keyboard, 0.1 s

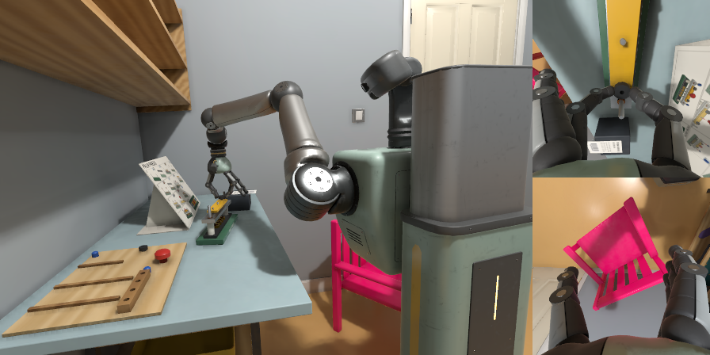R 627 204 1188, 0 100 0, -96 0 -27, 126, tips 0 -75 145, 23 74 147, 0 74 147, -23 74 147. L -186 215 1020, 0 100 0, -99 0 12, 19, tips 0 20 144, 23 -92 138, 0 -16 146, -23 -93 137. Base. Camera 338, -1 15 99, 100 6 0

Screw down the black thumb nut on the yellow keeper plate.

L> e12 x15 index 0 1 1 middle 0 -1 1 ring 0 1 1
